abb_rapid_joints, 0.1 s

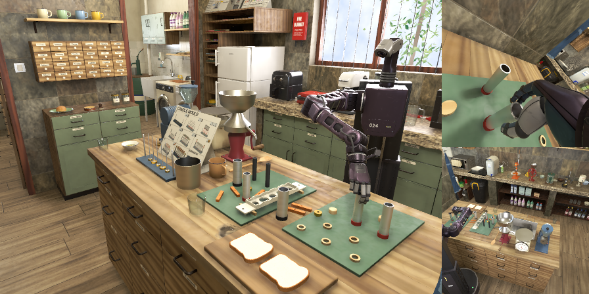R joints 95 27 -110 80 68 -46 50, 626 -58 1017, 0 0 -100, 96 29 0, 41, tips 13 12 105, 20 66 105, 6 66 106, -8 34 55, -18 33 50. Torso joints 742. Base. Camera 1689 -102 1537, -86 -39 -33, -41 91 -1
MoveAbsJ [94.7,26.7,-109.7,80.2,68.5,-45.7,50.5], vmax, fine, tool0;
g_MoveTo 40.8;
Set_thumb [13.1,12.3,104.7];
Set_index [20.1,65.7,105.3];
Set_middle [5.6,65.7,105.5];
Set_ring [-8.0,33.7,55.3];
Set_little [-18.3,32.9,50.4];
Set_torso [742.1];
Set_base [0.0,0.0,0.0];

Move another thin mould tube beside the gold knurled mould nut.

g_MoveTo 31.3;
Set_thumb [13.1,17.3,104.6];
Set_index [20.2,60.7,105.3];
Set_middle [5.6,59.7,105.5];
Set_ring [-8.0,33.6,55.3];
Set_little [-18.2,32.9,50.5];
Set_base [0.1,0.0,0.0];
